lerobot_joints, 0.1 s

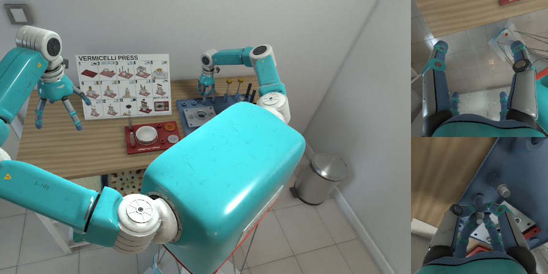R joints 71 69 -94 66 -75 64 49, 509 -514 77, 0 -1 -100, -74 67 0, 13, tips 0 -13 124, 14 0 124, 0 13 124, -13 0 125. L joints 98 57 -60 93 -72 109 -28, 449 207 410, 0 0 -100, 0 -100 0, 126, tips 0 73 123, 73 0 123, 0 -73 123, -73 0 123. Torso joints 483. Base. Camera -186 401 973, 39 -56 -73, -73 -67 12
{"right_j1.pos": 71.4, "right_j2.pos": 69.2, "right_j3.pos": -94.3, "right_j4.pos": 65.6, "right_j5.pos": -74.8, "right_j6.pos": 64.1, "right_j7.pos": 49.4, "right_grip.pos": 10, "right_thumb_x.pos": 0.0, "right_thumb_y.pos": -13.5, "right_thumb_z.pos": 123.9, "right_index_x.pos": 13.9, "right_index_y.pos": 0.0, "right_index_z.pos": 124.1, "right_middle_x.pos": 0.0, "right_middle_y.pos": 13.1, "right_middle_z.pos": 124.2, "right_ring_x.pos": -12.6, "right_ring_y.pos": 0.0, "right_ring_z.pos": 124.7, "left_j1.pos": 98.1, "left_j2.pos": 56.5, "left_j3.pos": -59.9, "left_j4.pos": 92.6, "left_j5.pos": -71.7, "left_j6.pos": 109.3, "left_j7.pos": -27.9, "left_grip.pos": 100, "left_thumb_x.pos": 0.0, "left_thumb_y.pos": 72.7, "left_thumb_z.pos": 123.1, "left_index_x.pos": 72.8, "left_index_y.pos": 0.0, "left_index_z.pos": 123.1, "left_middle_x.pos": 0.0, "left_middle_y.pos": -72.8, "left_middle_z.pos": 123.1, "left_ring_x.pos": -72.8, "left_ring_y.pos": 0.0, "left_ring_z.pos": 123.1, "t1.pos": 482.9, "forward.pos": 0.0, "left.pos": 0.0, "turn_left.pos": 0.0}

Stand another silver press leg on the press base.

{"right_j1.pos": 71.5, "right_j2.pos": 69.3, "right_j3.pos": -94.3, "right_j4.pos": 65.7, "right_j5.pos": -74.8, "right_j6.pos": 64.1, "right_j7.pos": 49.4, "right_grip.pos": 0, "right_thumb_x.pos": 0.0, "right_thumb_y.pos": -9.5, "right_thumb_z.pos": 121.3, "right_index_x.pos": 5.4, "right_index_y.pos": 0.0, "right_index_z.pos": 120.0, "right_middle_x.pos": 0.0, "right_middle_y.pos": 5.6, "right_middle_z.pos": 120.2, "right_ring_x.pos": -3.7, "right_ring_y.pos": 0.0, "right_ring_z.pos": 119.5, "left_j1.pos": 98.1, "left_j2.pos": 56.5, "left_j3.pos": -59.9, "left_j4.pos": 92.6, "left_j5.pos": -71.7, "left_j6.pos": 109.3, "left_j7.pos": -27.9, "left_grip.pos": 100, "left_thumb_x.pos": 0.0, "left_thumb_y.pos": 72.7, "left_thumb_z.pos": 123.1, "left_index_x.pos": 72.8, "left_index_y.pos": 0.0, "left_index_z.pos": 123.1, "left_middle_x.pos": 0.0, "left_middle_y.pos": -72.8, "left_middle_z.pos": 123.1, "left_ring_x.pos": -72.8, "left_ring_y.pos": 0.0, "left_ring_z.pos": 123.1, "t1.pos": 482.8, "forward.pos": 0.2, "left.pos": 0.0, "turn_left.pos": 0.0}
